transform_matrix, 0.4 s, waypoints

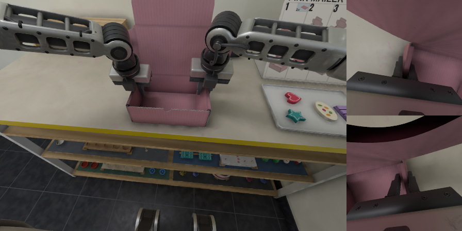R 498 -63 51, 26 2 -96, 0 -100 -2, 20. L 495 162 32, 31 1 -95, 1 -100 0, 9. Base. Head 5 50. Camera 116 7 367, 64 6 -76, 9 -100 0
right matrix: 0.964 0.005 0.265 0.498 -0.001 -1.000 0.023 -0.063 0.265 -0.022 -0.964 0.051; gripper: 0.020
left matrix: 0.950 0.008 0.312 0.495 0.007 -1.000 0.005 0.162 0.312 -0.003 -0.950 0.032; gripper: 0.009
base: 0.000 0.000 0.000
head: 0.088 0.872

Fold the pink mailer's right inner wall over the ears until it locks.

right matrix: 0.966 0.004 0.258 0.497 0.005 -1.000 -0.004 -0.067 0.258 0.005 -0.966 0.053; gripper: 0.010
left matrix: 0.951 0.006 0.309 0.495 0.006 -1.000 0.003 0.161 0.309 -0.001 -0.951 0.030; gripper: 0.000
head: 0.090 0.870
